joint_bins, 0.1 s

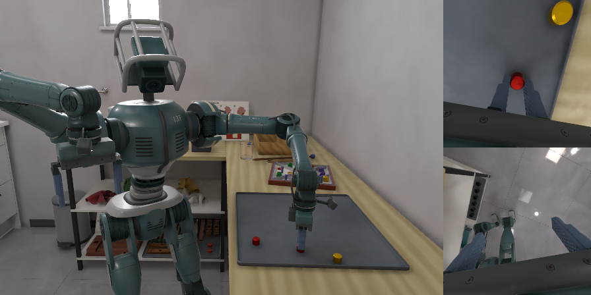R joints -21 128 34 112 -55 83 -141, 383 -291 291, 0 0 -100, 0 -100 0, 110. L joints 94 46 -114 85 -85 69 81, 512 283 35, 0 0 -100, 69 -73 0, 24. Torso joints 440. Base. Camera 1091 -431 583, -79 55 -26, 57 82 1

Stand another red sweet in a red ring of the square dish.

128 128 128 128 128 128 128 255 133 132 130 132 129 133 128 53 128 128 128 128
